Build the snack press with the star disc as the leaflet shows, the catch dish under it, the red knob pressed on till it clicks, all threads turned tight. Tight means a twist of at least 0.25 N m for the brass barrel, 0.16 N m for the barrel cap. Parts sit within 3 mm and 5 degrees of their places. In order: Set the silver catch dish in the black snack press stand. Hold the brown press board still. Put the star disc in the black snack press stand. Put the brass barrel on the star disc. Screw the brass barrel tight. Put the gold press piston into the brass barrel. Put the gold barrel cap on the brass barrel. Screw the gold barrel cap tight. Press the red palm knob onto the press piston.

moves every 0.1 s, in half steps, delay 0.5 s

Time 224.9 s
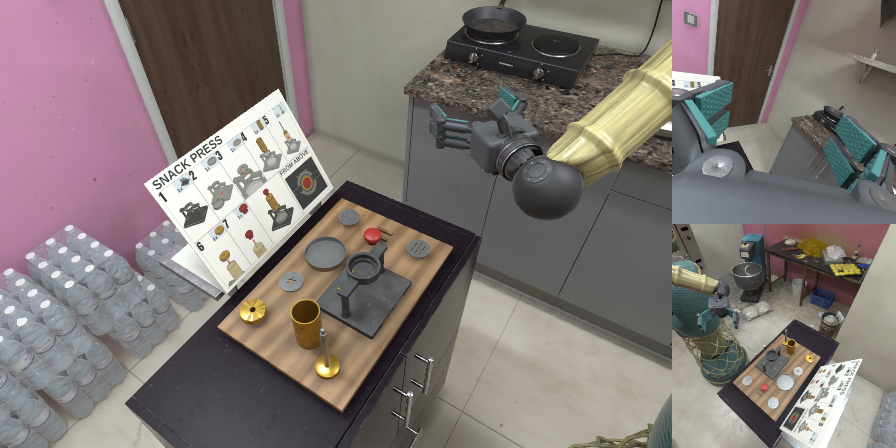C546 R552612420474507596596494527112e662547406

hold
R500496500
R500488500e500488500
R500476500e500474500
R501464498e500462500
R501456498e502458501
R500444500e506454499
R500448500e506456499
R498454499e503458500
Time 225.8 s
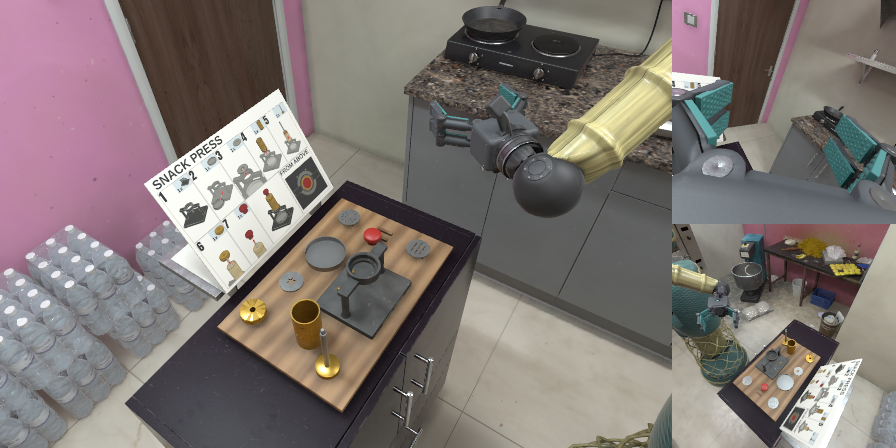C546 R551610420474507596596494527112e662546406

R498458499e500460500
R498462499e497460500
R501460498e499458502
R501458498e500458500
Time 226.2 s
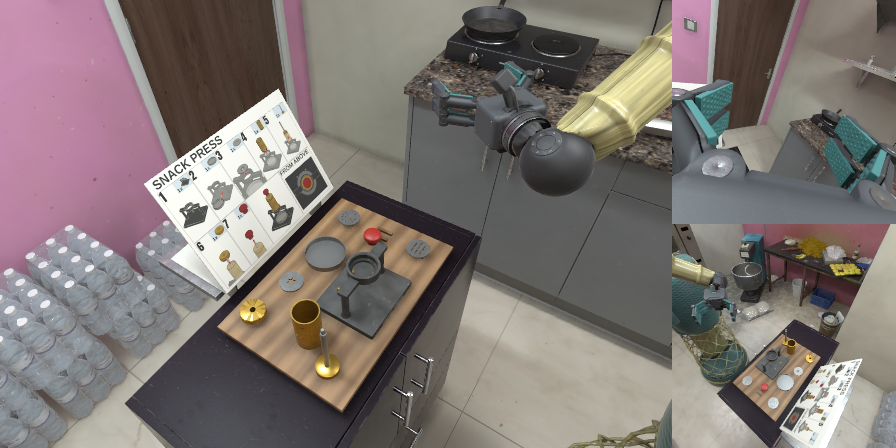C546 R552600420474507596596494527112e662537406

R500456500e501458498
R500462500e498460499
R500462500e497460500
R500458500e500458500
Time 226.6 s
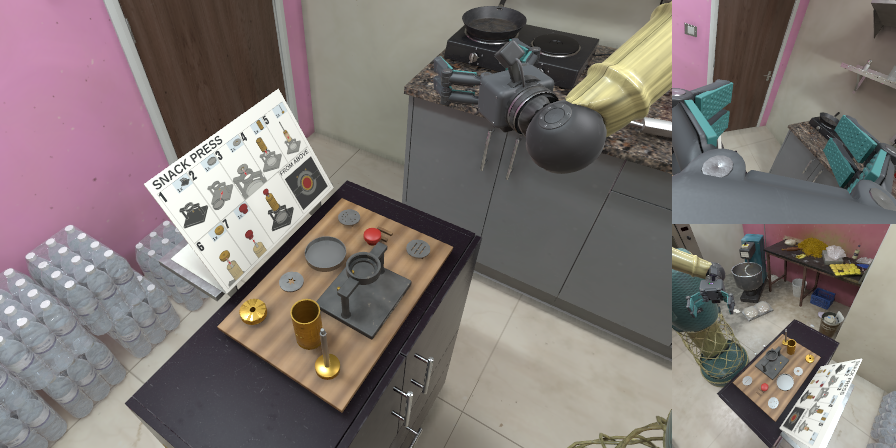C546 R551591420474507596596494527112e663529406

R500456500e500458500
R501458498e500458500
R500458497e500458500
R498460499e498458499
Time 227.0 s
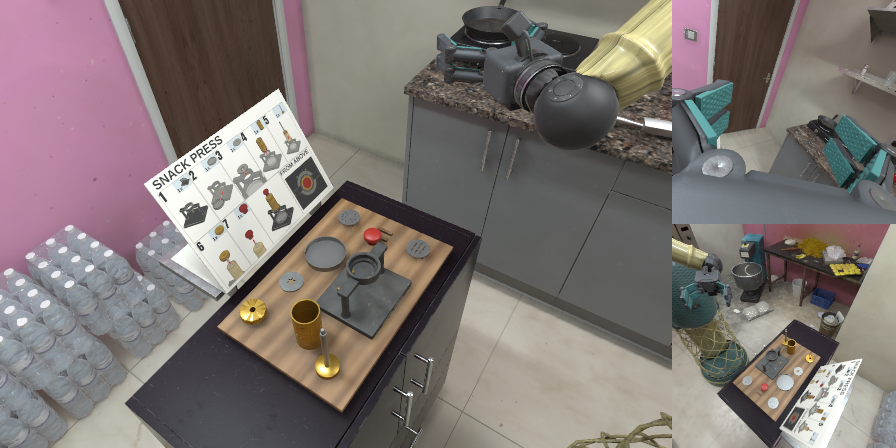C546 R552582420474507596596494527112e663520406

R500468500e494460501
R500480500e493470503
hold
hold
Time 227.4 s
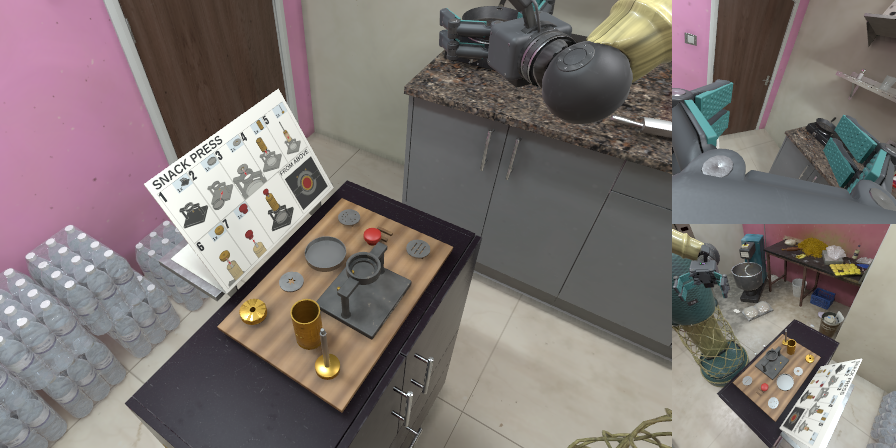C546 R552573420474507596596494527112e663511406

R500498500
hold
hold
B500500501
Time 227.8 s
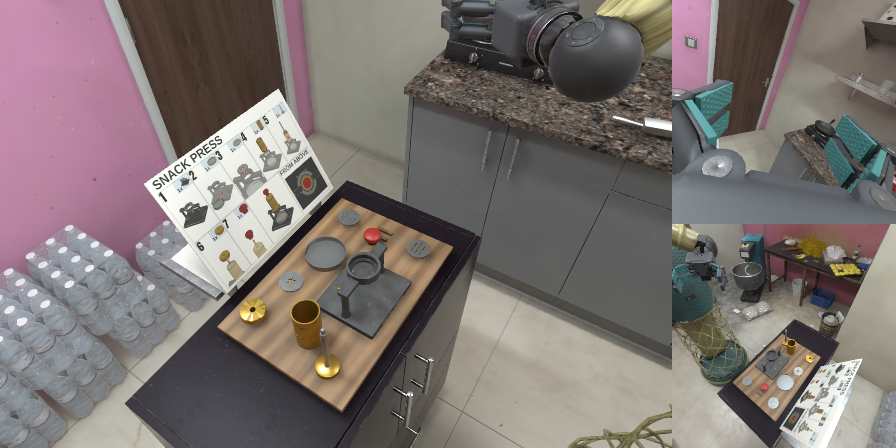C546 R552567420474507596596494527112e662502406

B500500508
B500500521
R498500496 B500500535
B500500548
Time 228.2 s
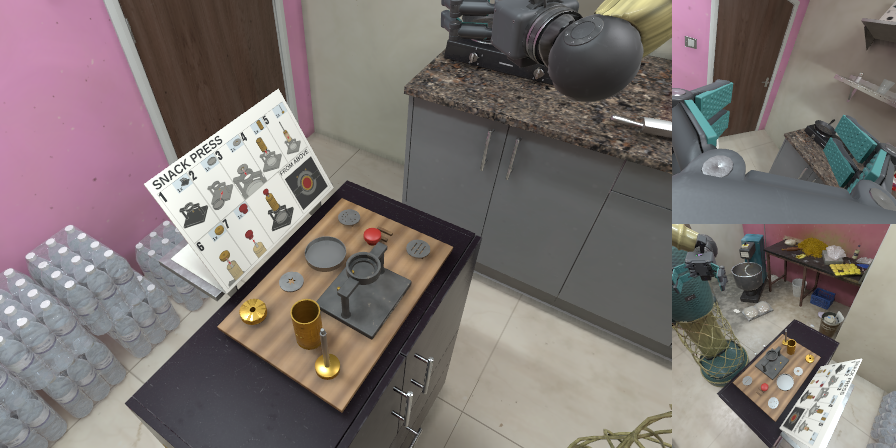C546 R552567420474507596596494527112e662502406

R495500496 B500500559
B500500568
R500498497 B500500573
B500500574
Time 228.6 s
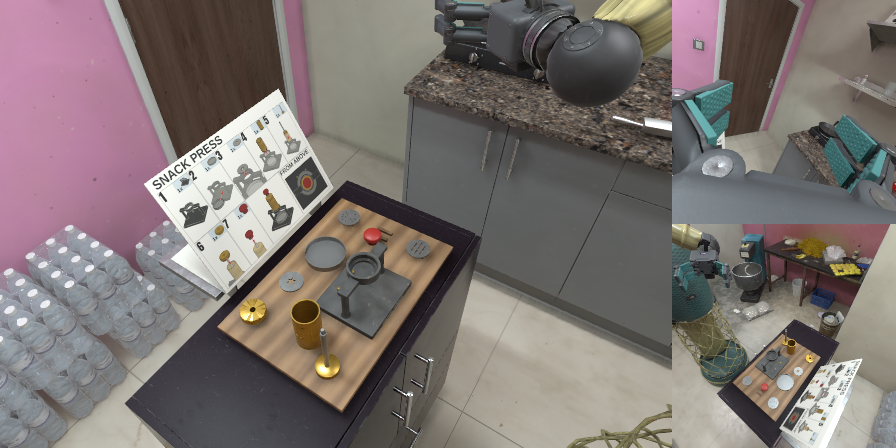C546 R547567415470507595595494531112e659502406

B500500572
B500500567
B500500559
B500500547
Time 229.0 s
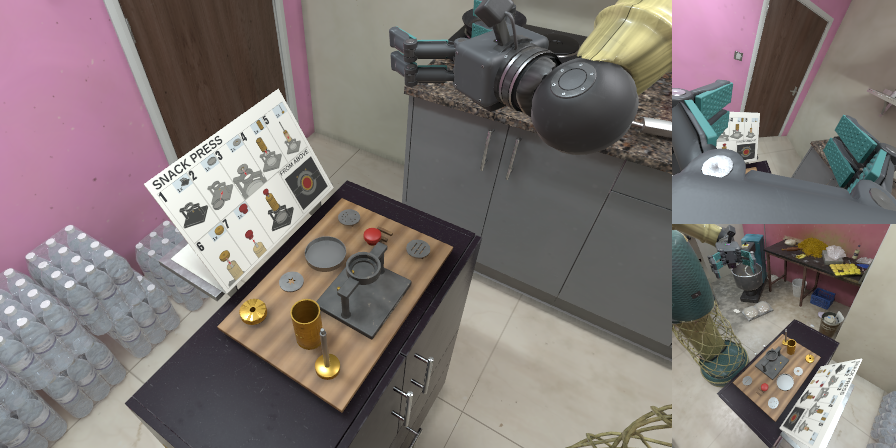C546 R528567390453507588588494547112e641502402

R502500501 B500500534
R500500503 B500500520
R502500504
hold
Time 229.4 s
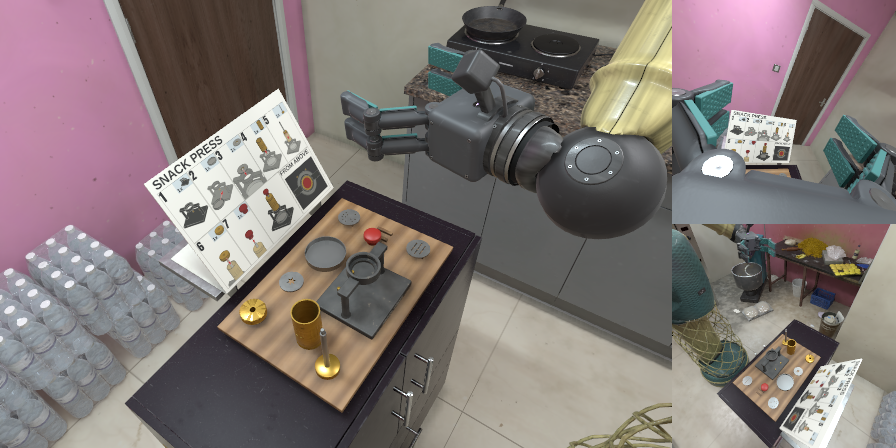C546 R512567358436507576576494564112e620502393

R502498504
hold
hold
hold
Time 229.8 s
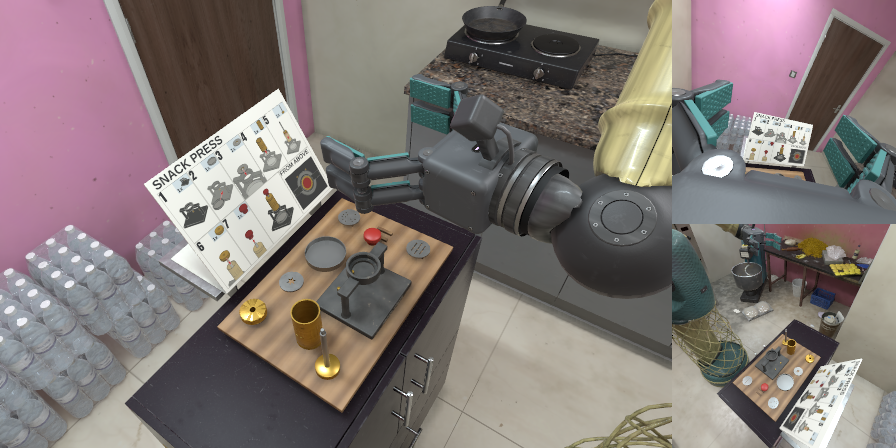C546 R508567344429507570570494571112e610502387

hold
R500502503
R499506509498498499500
R493514527495492496500
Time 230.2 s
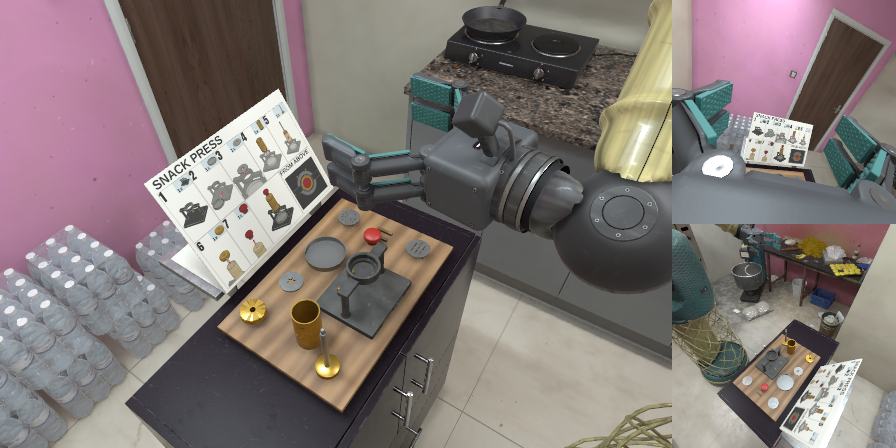C546 R508567345429507570570494571112e611502388

R489524546493488493500
R483532572488482489500
R477534590486476485500
R475530603484474481500
R476524609484472481500
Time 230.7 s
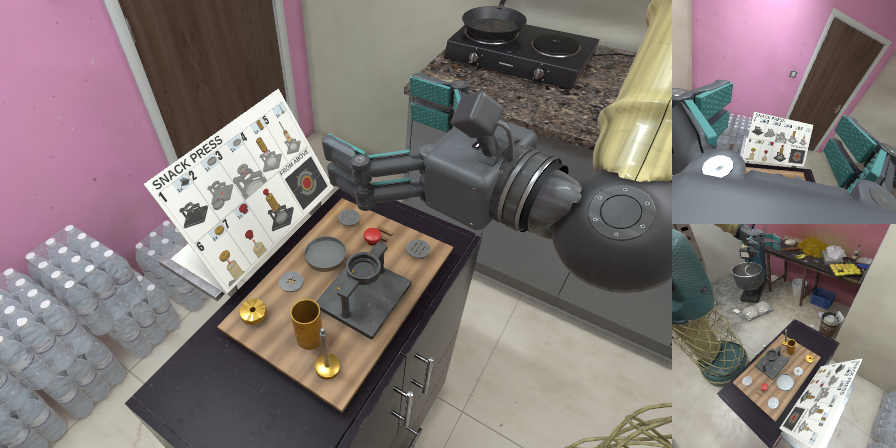C546 R508567345429507570570494571112e611502389

R475516610485470480500
R474510612486470478500
R474506612486470478500
R472508611488470476500
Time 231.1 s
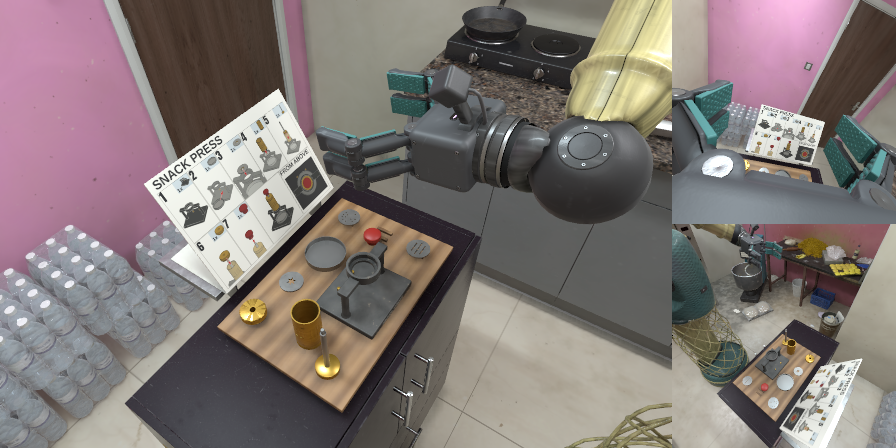C546 R504573359422518560560495580112e615508409

R475518607489472477500
R476534601492474480500
R480562586494478481500
R483584569496482485500
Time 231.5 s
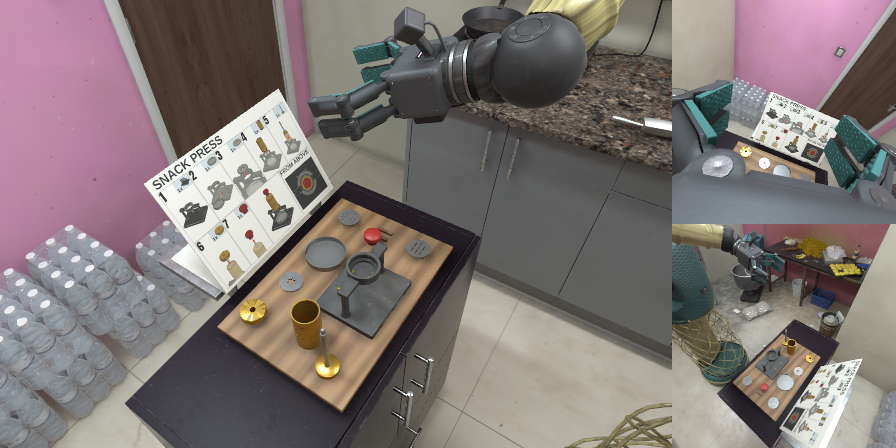C546 R499578383416536540542496591112e629522441

R488600548497488490500
R493610530497492493500
R497614518499494494500
R498614513500496497500
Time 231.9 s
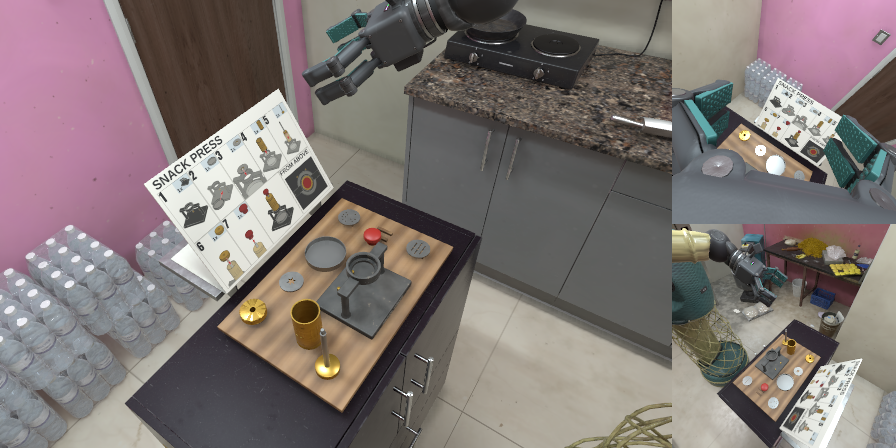C546 R494582406417552519522498598112e641538460

R497614515500496497500
R496614516500496497500
R497614515498496496500
R498614516501496496500
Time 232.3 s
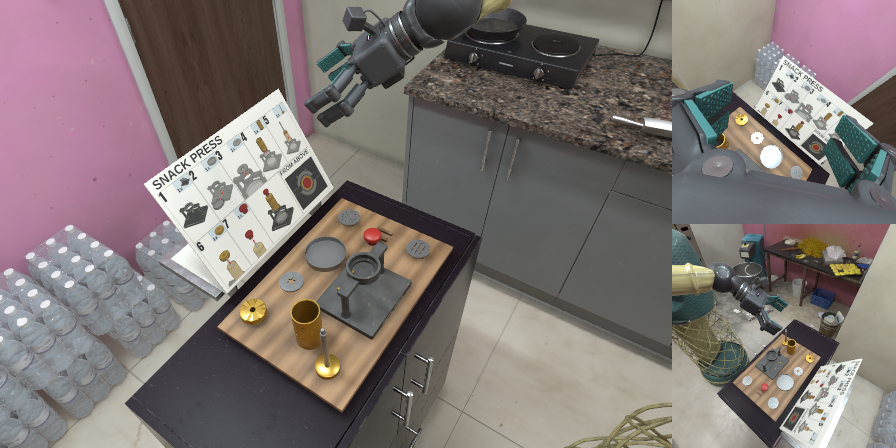C546 R491603418421560510511499599112e642549468

R498612516501496496500
R498614513500496497500
R497614515500496497500
R497614515500496497500
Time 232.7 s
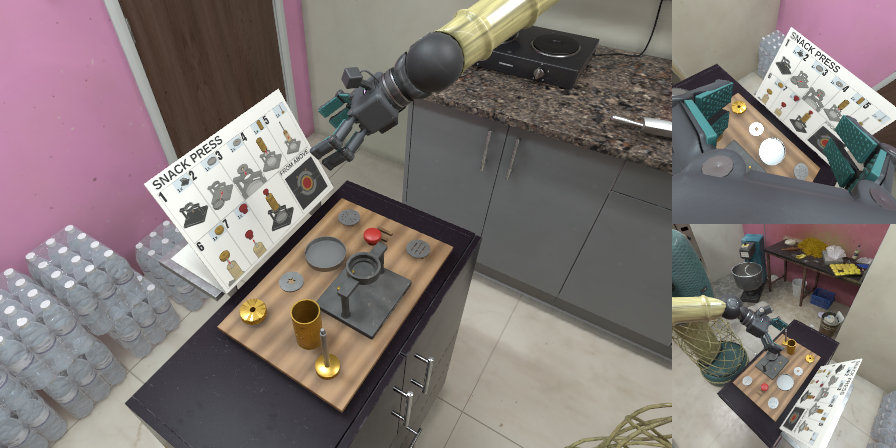C546 R490627421422562507508499600112e637559472

R498614516500496497500
R498614516500496497500
R498608516500496497500
R498602513500496497500
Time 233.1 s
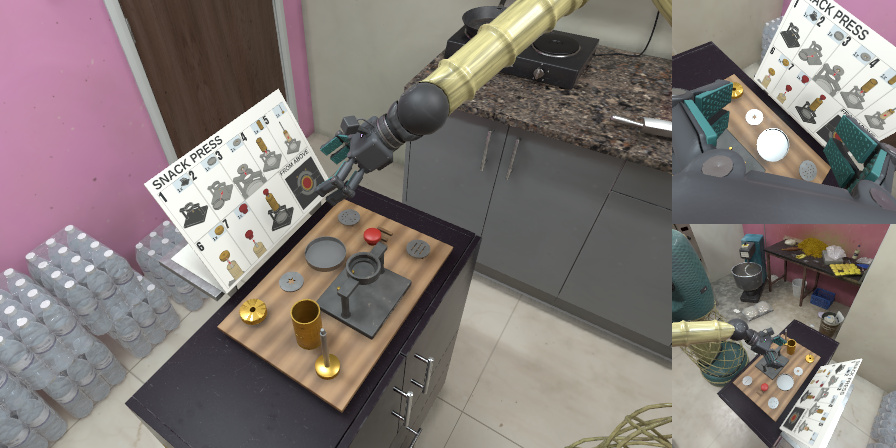C546 R489652425424564504505499600112e631570475

R499582512500496497500
R500560507
R500536503
R502518501501500498500
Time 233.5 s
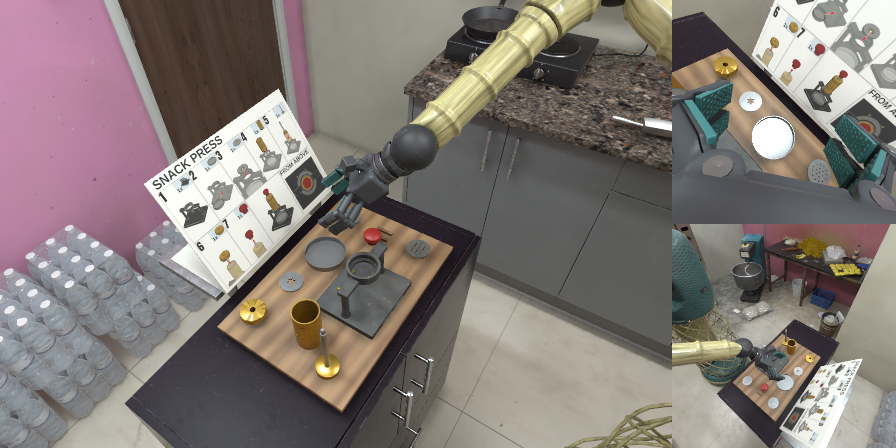C546 R488677428425566502502500600112e625582477

R500506500
hold
hold
hold
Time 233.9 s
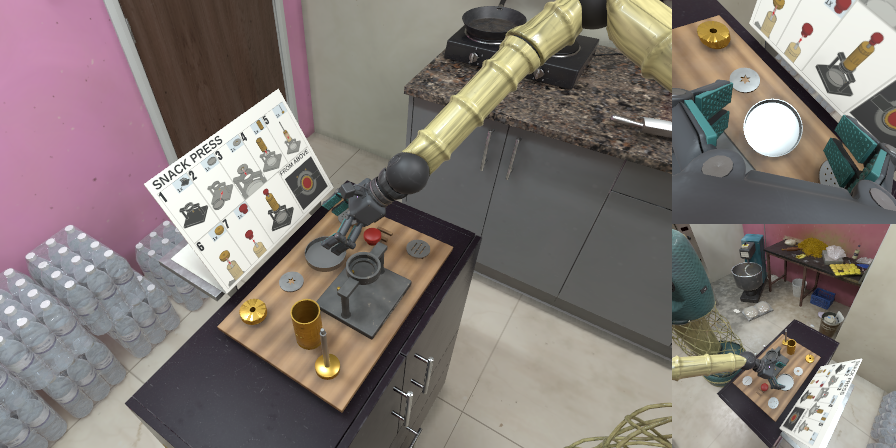C546 R488696431427568500499500600112e621592478

hold
hold
R500498497
R498496496
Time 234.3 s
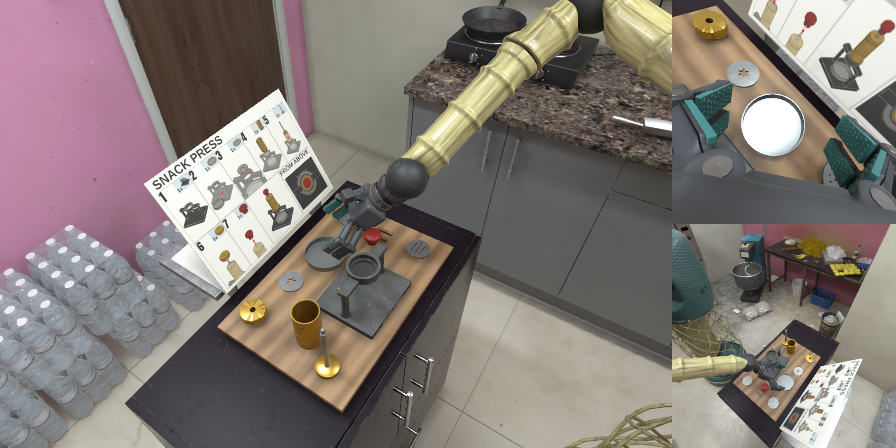C546 R488698431427568500499500600112e620594478

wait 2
R501500498
hold
R498502499
R497508498
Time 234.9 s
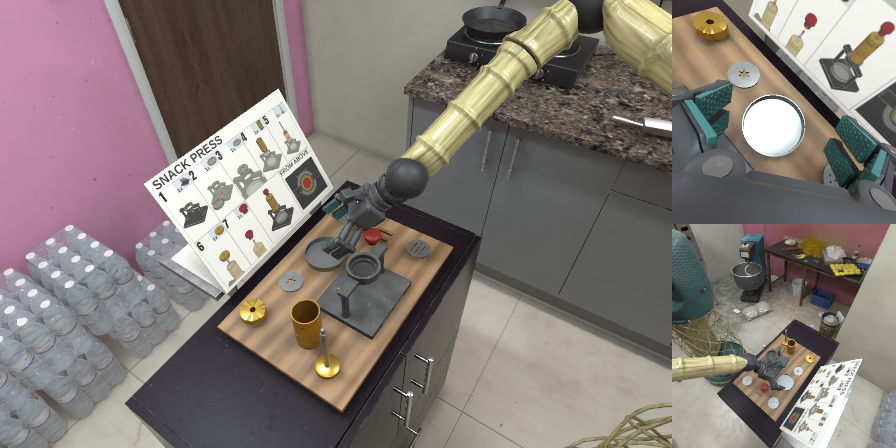C546 R488698431427568500499500600112e619594478

R491522496
R479542495
R475550494
R478550496
R486536499499500502500
R493522500
